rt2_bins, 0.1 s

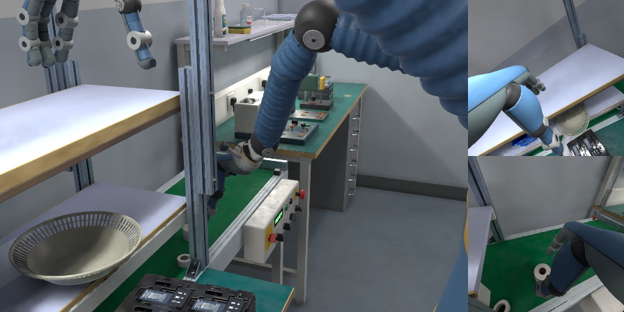R 852 -378 847, 29 37 -88, 78 -62 0, 60, tips 27 16 198, 26 134 200, 11 70 120, -18 65 106. L 747 137 1396, 0 0 -100, -100 0 0, 154, tips 26 17 196, 37 -167 198, 7 -168 200, -22 -169 194. Camera 222 790 1509, 37 -86 -35, -92 -39 -2

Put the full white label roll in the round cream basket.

0 131 128 119 128 128 128 164 128 128 128 128 128 128 128 128 128 128 128 128 128 128 128 128 128 128 0 128 128 128 128 128 128 128 128 128 128 128 128
